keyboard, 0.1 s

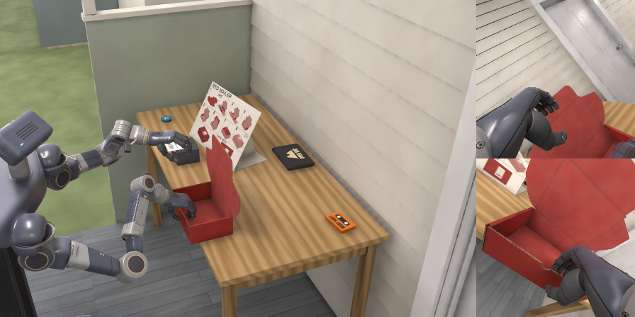R -208 1238 1586, 13 99 6, 92 -14 36, 29, tips 15 25 124, 21 69 126, 4 70 125, -12 70 122, -28 72 109. L -205 1000 1640, 64 76 -5, -76 64 6, 45, tips 15 -17 124, 21 -77 126, 3 -78 126, -12 -77 121, -28 -79 109. Base. Camera 2085, 0 52 85, 100 0 0

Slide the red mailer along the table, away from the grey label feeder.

R> x7 thumb 0 2 0 index 0 -2 0 middle 0 -2 0 ring 0 -2 0 little 0 -2 0
